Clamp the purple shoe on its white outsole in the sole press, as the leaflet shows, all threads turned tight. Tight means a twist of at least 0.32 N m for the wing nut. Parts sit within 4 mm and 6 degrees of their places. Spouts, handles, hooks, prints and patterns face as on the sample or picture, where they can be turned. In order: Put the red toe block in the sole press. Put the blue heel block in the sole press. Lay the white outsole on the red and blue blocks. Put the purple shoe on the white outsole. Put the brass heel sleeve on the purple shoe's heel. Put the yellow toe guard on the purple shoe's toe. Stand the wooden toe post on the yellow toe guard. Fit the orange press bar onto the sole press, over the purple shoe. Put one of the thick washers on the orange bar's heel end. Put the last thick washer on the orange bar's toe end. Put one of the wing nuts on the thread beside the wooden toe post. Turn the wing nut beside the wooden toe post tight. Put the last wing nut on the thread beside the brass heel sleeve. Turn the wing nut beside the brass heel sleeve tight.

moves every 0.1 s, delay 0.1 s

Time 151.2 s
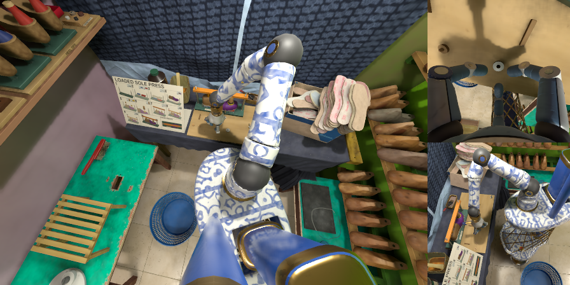C566 R502691369501600501594499465034t500472633i521512633m480512633e544563348 E485566

Rt500498500i492496495m507496496
Rt500502499i499500500m499500500
R500500500i501501501m499501501
R501504500
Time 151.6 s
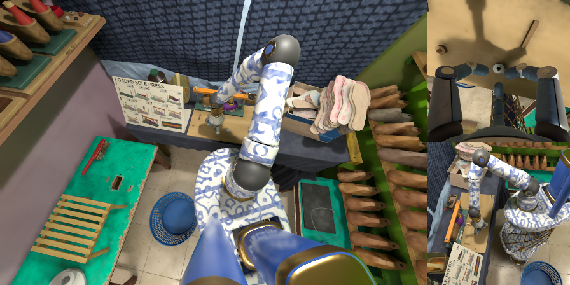C566 R502692369501600501594499465028t500473633i517510630m483510631e544563348 E485566

R501509500e501508505
R500512500t500501500
R500513501
R500511500
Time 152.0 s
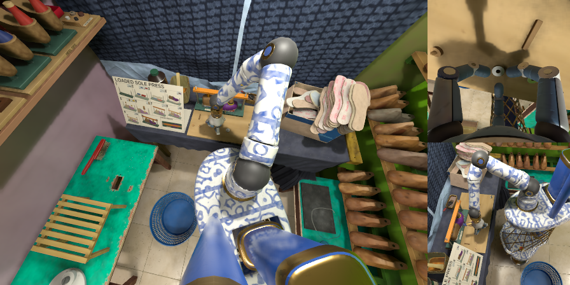C566 R502696369501600501594499465031t500476632i520512633m480512633e543566350 E485566

R500507500
R500503500
R500501500
hold
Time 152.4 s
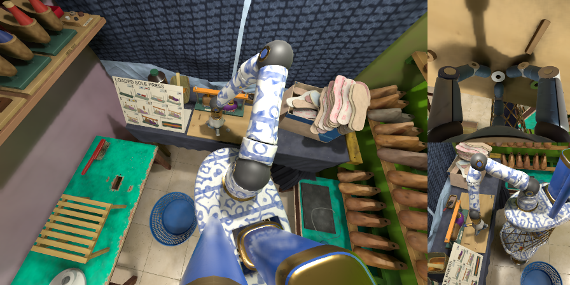C566 R502699369501600501594500465030t500477632i520512633m480512633e542568352 E485566

hold
Rt500506500i495497500m505497500
Rt500511500i491494500m509494500
Rt500501499i498499499m502498499
Rt500502498i495497497m505497497
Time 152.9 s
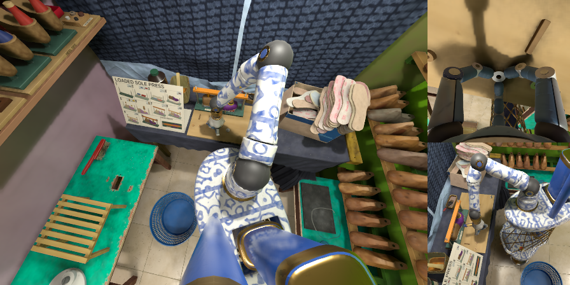C566 R502699369501600502594500465019t500483633i515509633m485509633e542568352 E485566

hold
Rt500503499
hold
Rm502498499
hold
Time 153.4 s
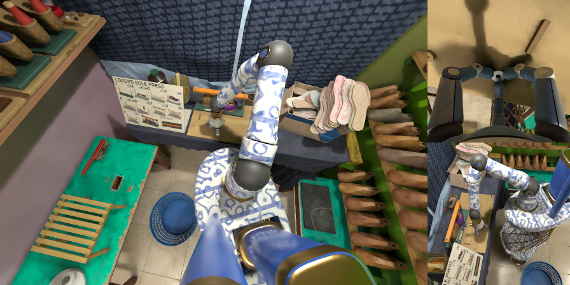C566 R502699369501600502594500465018t500482632i514508631m486508631e542568352 E485566

R500496500
R500488500
R495479503m503498498
R488472508t500503498m504498498
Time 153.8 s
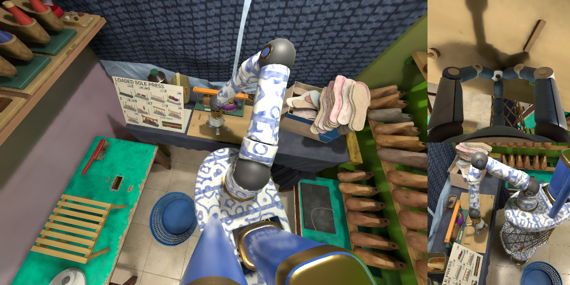C566 R502696369501600502594499465018t500482632i514508631m485508632e543567351 E485566

R482468513
R476464518
R474463521
R473464525
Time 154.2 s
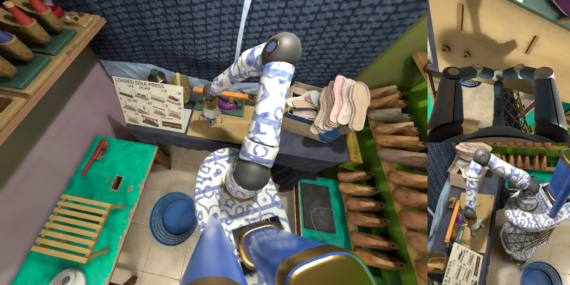C566 R494681375501600502594499465018t500482632i514508631m485508632e543561347 E485566

R475466529
R477468532
R479470535
R482472538
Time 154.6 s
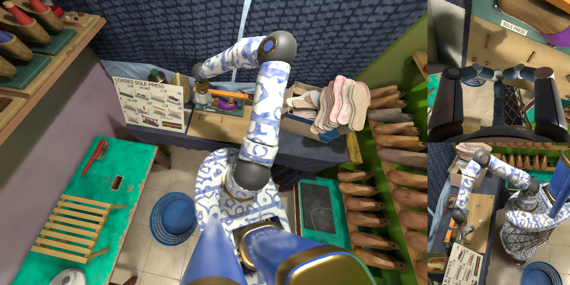C566 R483667387501600501594499465018t500482632i514508631m485508632e540560348 E485566

R483473540
R485474541
R486476540
R487479538
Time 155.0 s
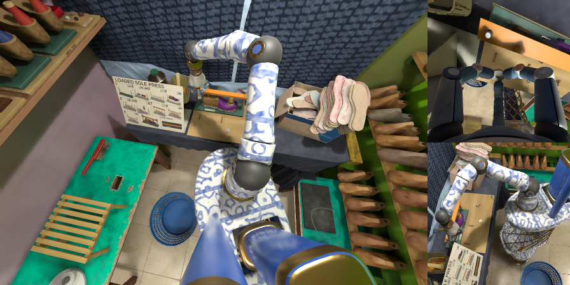C566 R476655404501600501594499465018t500482632i514508631m485508632e533565351 E485566

R489484533
R491490525
R494495516
hold
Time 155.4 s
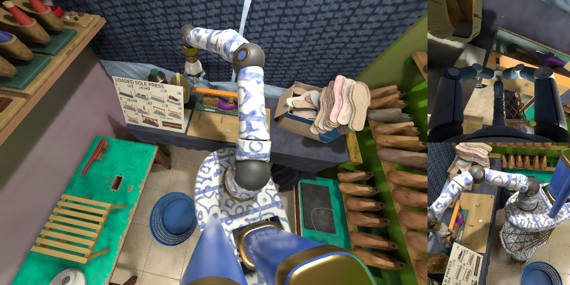C566 R472649416501600500594499465018t500482632i514508631m485508632e525573355 E485566

hold
hold
hold
R501505502
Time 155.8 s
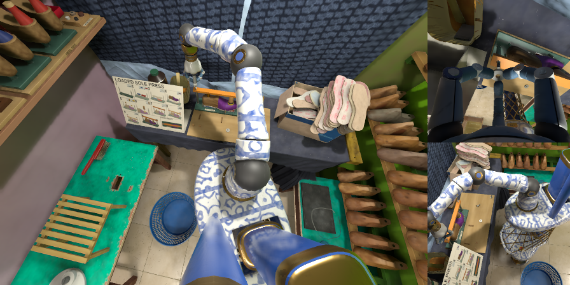C566 R471649417501600501594499465018t500482632i514508631m485508632e523574356 E485566

R501510503
R500512502
R500509500
R501507498
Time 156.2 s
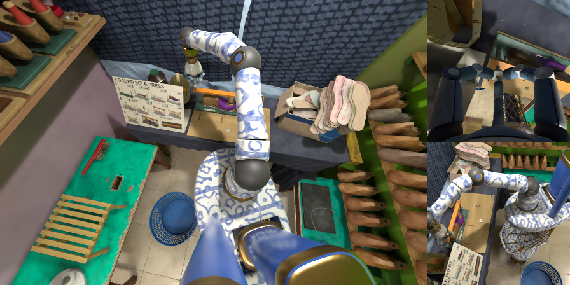C566 R471653418501600501594499465018t500482632i514508631m485508632e523575357 E485566

R501506497
R500504499
R500502500
hold
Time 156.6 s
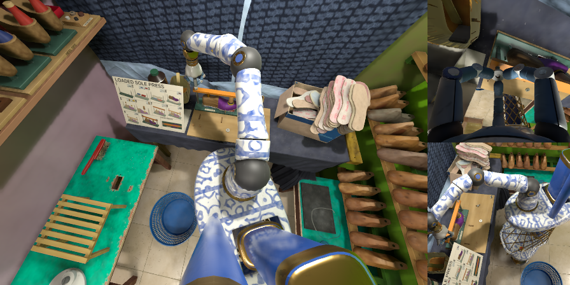C566 R471655417501600501593499465018t500482632i514508631m485508632e523576357 E485566

hold
R500500500
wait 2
R500503500
R500507500
R500510500i498497498m504499497
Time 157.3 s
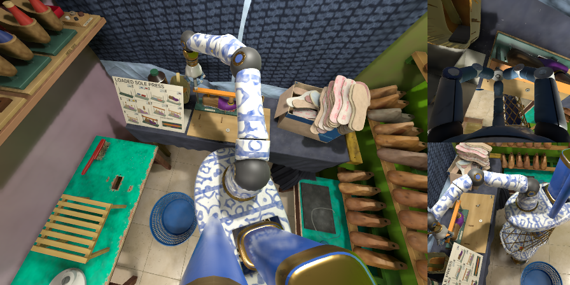C566 R471656418501600501594499465018t500482632i514508631m485508632e523577357 E485566

R500510500
R500508500
R500506500
hold
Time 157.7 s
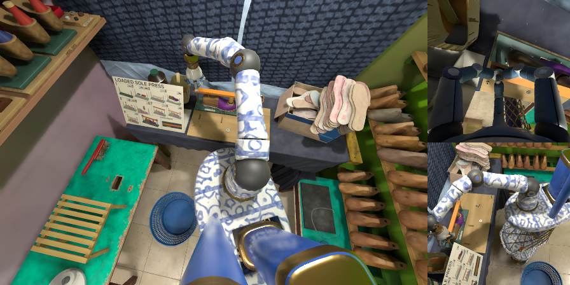C566 R471660417501600501594499465018t500482632i515508632m486509631e523578358 E485566

hold
hold
R501500500t500502499i498499499m502499499
Rt500501500i499500500m501500500
